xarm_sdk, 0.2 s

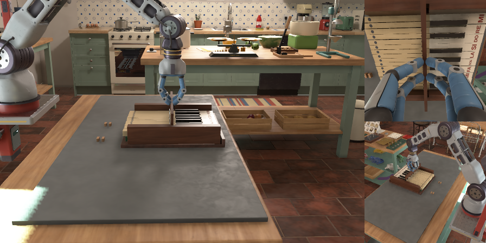R 878 -135 955, -1 5 -100, 100 1 -1, 2, tips 18 -10 146, 18 9 146, -18 9 146, -18 -10 146. Base. Camera 866 -1403 1286, 4 95 -31, 100 -4 1
arm.set_servo_cartesian([877.7, -134.8, 955.4, -179.3, -2.8, 90.3])
arm.set_gripper_position(16)
arm.move_thumb(18.4, -9.8, 146.0)
arm.move_index(18.4, 8.6, 146.1)
arm.move_middle(-18.4, 8.5, 146.0)
arm.move_ring(-18.4, -10.0, 145.9)
base.move(0.0, 0.0, 0.0)

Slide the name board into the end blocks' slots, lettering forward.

arm.set_servo_cartesian([883.5, -134.8, 950.4, -179.3, -3.7, 90.5])
arm.set_gripper_position(0)
arm.move_thumb(18.4, 3.0, 139.9)
arm.move_index(18.4, -9.4, 137.1)
arm.move_middle(-18.4, -10.1, 137.4)
arm.move_ring(-18.4, 8.9, 136.6)
base.move(0.0, -0.1, 0.0)
